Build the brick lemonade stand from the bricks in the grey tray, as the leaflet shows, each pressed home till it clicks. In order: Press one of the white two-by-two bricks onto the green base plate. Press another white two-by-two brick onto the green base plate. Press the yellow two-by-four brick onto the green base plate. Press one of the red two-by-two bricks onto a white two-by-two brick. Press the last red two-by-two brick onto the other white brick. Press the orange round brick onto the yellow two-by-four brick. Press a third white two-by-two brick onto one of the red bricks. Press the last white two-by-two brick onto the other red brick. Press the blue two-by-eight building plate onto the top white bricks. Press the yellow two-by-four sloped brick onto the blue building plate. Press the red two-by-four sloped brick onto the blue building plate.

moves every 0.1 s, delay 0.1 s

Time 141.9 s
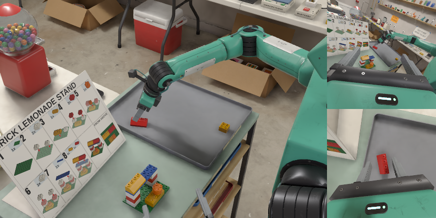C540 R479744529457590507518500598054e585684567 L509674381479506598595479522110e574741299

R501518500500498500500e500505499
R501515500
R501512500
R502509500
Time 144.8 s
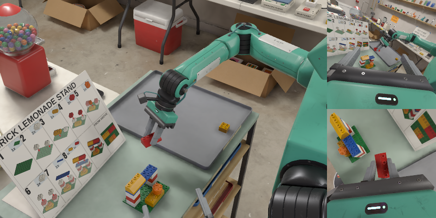C540 R492731477466590473437500578031e573679560 L509674381479506598595479522110e573741299

R500493454500482501500e473497477
R500496457500484501500e475499477
R500501462500487500500
R500505472499492500500
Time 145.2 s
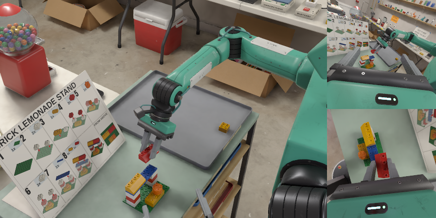C540 R491729459474590466420500560031e562679550 L509674381479506598595479522110e574741299

R501510484499496500500
R501509494500498500500
R501504498
R501500499
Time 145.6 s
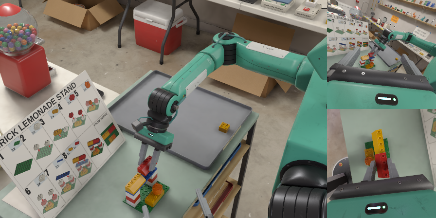C540 R491732453477590464417500555031e560681548 L509674381479506598595479522110e574741299

hold
hold
R502503500
R502507500
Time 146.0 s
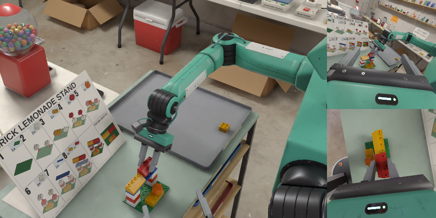C540 R490733452477590464416500555031e559681547 L509674381479506598595479522110e574741299

R502507500
R501504500
R501502500
R501501501
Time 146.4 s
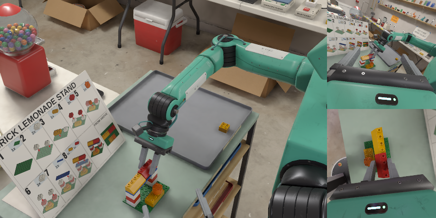C540 R491736452477590464416500555031e560683547 L509674381479506598595479522110e574741299

R501501501
R501501501
R502501500500500499500
hold
hold
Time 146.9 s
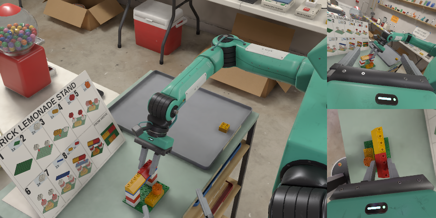C540 R491736452477590464416501555031e560683547 L509674381479506598595479522110e574741299

R501503500
R501505500
R501508500
R501511500
R501513501
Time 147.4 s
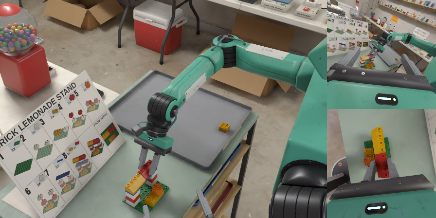C540 R491736452477590464416501555031e560683547 L509674381479506598595479522110e574741299

R501514500
R502513500
hold
hold
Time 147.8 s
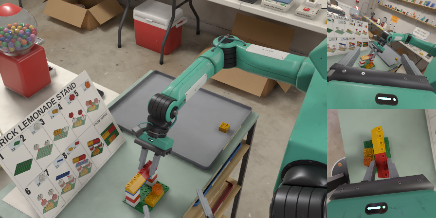C540 R491737452477590463416501555031e560684547 L509674381479506598595479522110e574741299

R502507500501500499513
R502501500
R500496500
hold
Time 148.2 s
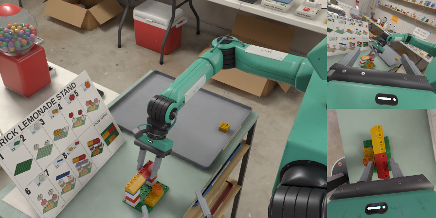C540 R490737452478591464416501555044e559684547 L508674381479506598595479522110e573741299

hold
R502499500
hold
hold
R502489501
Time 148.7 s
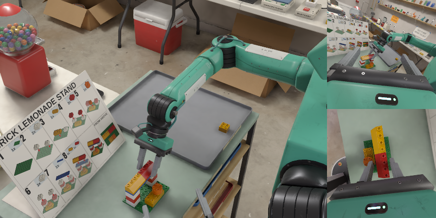C540 R491737452478591464416501555044e559683547 L509674381479506598595479522110e574741299

R504478503500499501505
R508466507
R514461511500500500524
R522459517
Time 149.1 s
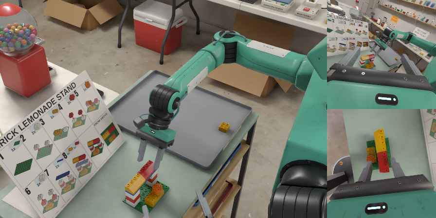C540 R493725455477590464416500555070e562677550 L509674381479506598595479522110e574741299

R528461522500500500510
R530466525e525481524
R531471525e527484524
R527477522e526488519
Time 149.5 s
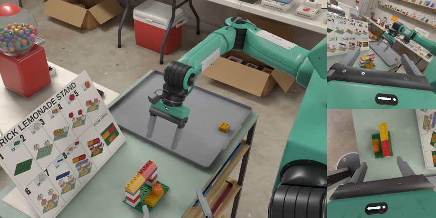C540 R505711464477590464416500555080e572669560 L509674381479506598595479522110e574740299

R523482519
R518487514
R513491509
R507495505
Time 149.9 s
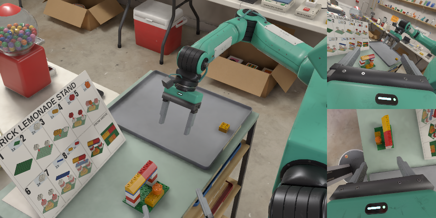C540 R513705470477590464416501555080e579667565 L509674381479506598595479522110e574741299

hold
hold
hold
hold
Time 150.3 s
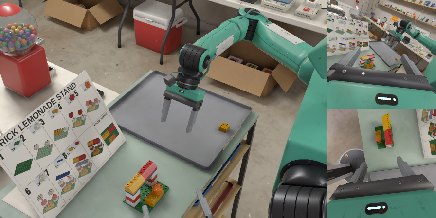C540 R513704470477590464416501555080e580667565 L509674381479506598595479522110e574740299

hold
hold
hold
hold
